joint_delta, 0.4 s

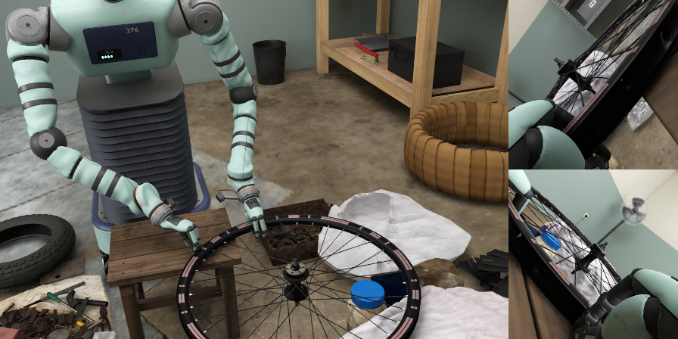R joints 61 13 -80 59 -44 -33 114, 526 104 311, 31 28 -91, 69 60 42, 0, tips 13 34 104, 18 42 105, 4 35 102. L joints 13 24 -19 82 114 30 -96, 474 289 273, 30 5 -95, -94 -15 -31, 0, tips 12 -37 102, 18 -41 104, 3 -39 102. Torso joints 7. Camera 1664 35 1116, -87 19 -45, 24 97 -6

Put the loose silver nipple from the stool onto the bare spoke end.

R518474507444472531524500t500505498i500498499m499506502 L494493503510500519493500t504481490i498517490m501503498
